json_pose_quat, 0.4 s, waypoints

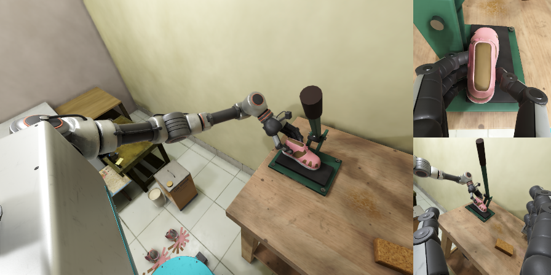R 319 -366 404, 65 75 -7, 72 -59 38, 126, tips 0 -75 145, 23 74 147, 0 74 147, -23 74 147. L 737 33 71, 15 -80 -57, -98 -19 1, 36, tips 0 26 145, 23 -22 147, 0 -27 147, -23 -26 147. Base. Camera 243 -209 674, 32 62 -72, 81 -57 -14
{"right": {"position": [0.319, -0.366, 0.404], "rotation": [0.158, -0.594, -0.427, -0.663], "gripper": 0.126, "thumb": [0.000, -0.075, 0.145], "index": [0.023, 0.074, 0.147], "middle": [0.000, 0.074, 0.147], "ring": [-0.023, 0.074, 0.147]}, "left": {"position": [0.737, 0.033, 0.071], "rotation": [0.296, 0.686, -0.563, 0.353], "gripper": 0.036, "thumb": [0.000, 0.026, 0.145], "index": [0.023, -0.022, 0.147], "middle": [0.000, -0.027, 0.147], "ring": [-0.023, -0.026, 0.147]}, "base": [0.000, 0.000, 0.000]}

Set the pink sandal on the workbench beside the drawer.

{"left": {"position": [0.717, 0.029, 0.090], "rotation": [0.297, 0.685, -0.563, 0.354], "gripper": 0.021, "thumb": [0.000, 0.003, 0.135], "index": [0.023, -0.009, 0.143], "middle": [0.000, -0.013, 0.143], "ring": [-0.023, -0.013, 0.143]}}
